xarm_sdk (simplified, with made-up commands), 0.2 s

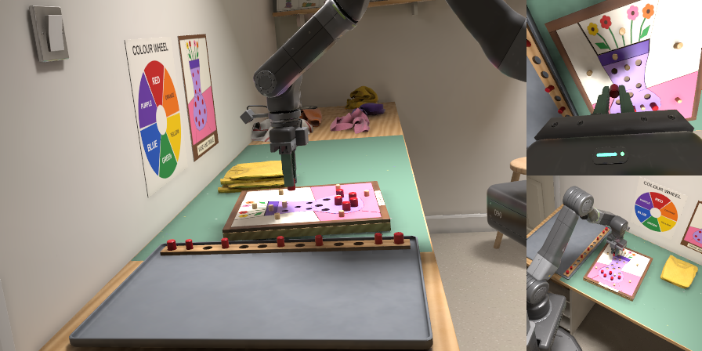R 522 -320 102, 0 0 -100, -41 -91 0, 17. Base. Camera 733 960 420, -12 -97 -23, -98 14 -10
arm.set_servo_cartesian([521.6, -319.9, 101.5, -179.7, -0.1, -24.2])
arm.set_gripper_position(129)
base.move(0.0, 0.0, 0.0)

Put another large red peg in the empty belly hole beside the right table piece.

arm.set_servo_cartesian([476.1, -347.0, 100.6, -179.7, -0.1, -23.7])
arm.set_gripper_position(75)
